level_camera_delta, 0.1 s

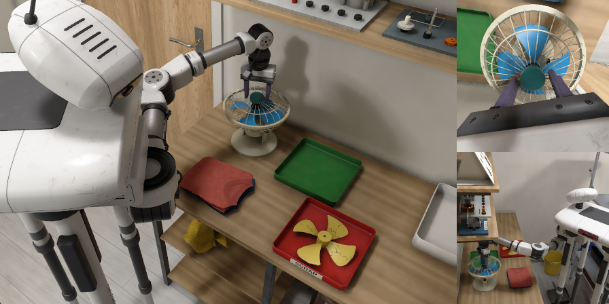R 103 841 1178, 1 100 0, -97 1 26, 62. Base. Camera 1059, 0 69 73, 100 0 0

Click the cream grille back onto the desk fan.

R500498500
